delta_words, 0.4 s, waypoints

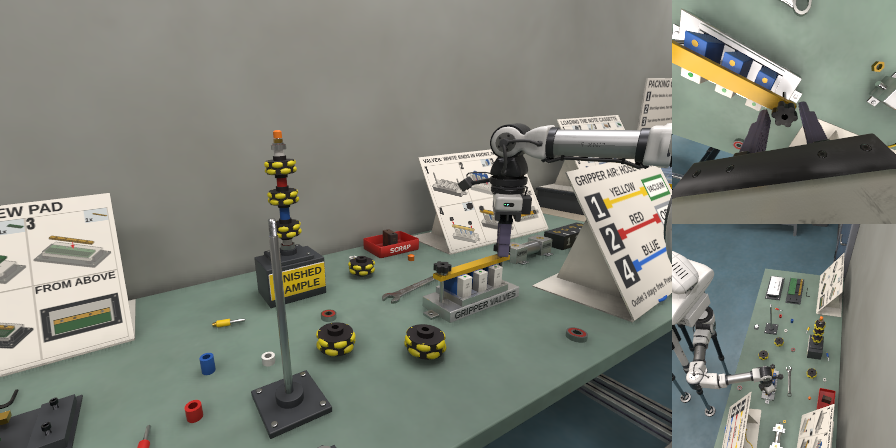R 345 282 740, 0 100 0, 35 0 94, 41. Base. Camera 1238, -1 28 96, 100 5 0

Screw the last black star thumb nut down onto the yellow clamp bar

R right 0 ccw 53 tipright 1 B500500500
